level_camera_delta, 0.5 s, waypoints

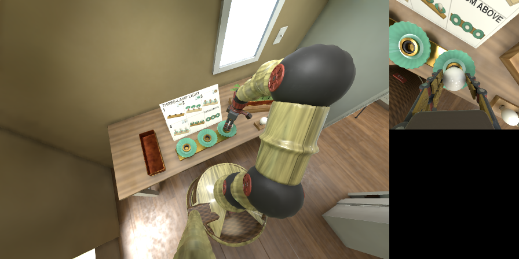R 234 756 448, 0 100 1, 53 -1 85, 56. Base. Camera 901, 0 88 47, 100 0 0

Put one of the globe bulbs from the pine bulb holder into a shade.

R500512500500500500496
